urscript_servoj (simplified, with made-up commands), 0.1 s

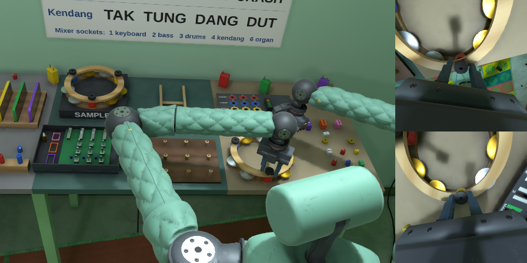R joints 100 31 -101 97 -71 79 108, 776 -31 50, -14 15 -98, 72 69 0, 30. L joints 88 34 -84 122 90 -95 67, 604 20 46, 0 0 -100, -35 -94 0, 39. Torso joints 514. Base. Camera -487 271 1166, 74 1 -67, 10 -99 10
right: servoj([1.7483, 0.5468, -1.7641, 1.6846, -1.2390, 1.3787, 1.8871])
right: rq_move(187)
left: servoj([1.5281, 0.5959, -1.4732, 2.1275, 1.5739, -1.6522, 1.1763])
left: rq_move(165)
set_torso([0.514])
set_base([0.000, 0.000, 0.0000])

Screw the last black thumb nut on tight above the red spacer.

right: servoj([1.7483, 0.5475, -1.7629, 1.6848, -1.2381, 1.3784, 1.8862])
right: rq_move(192)
left: servoj([1.5279, 0.5964, -1.4725, 2.1275, 1.5733, -1.6521, 1.1935])
set_base([0.000, 0.000, -0.0002])
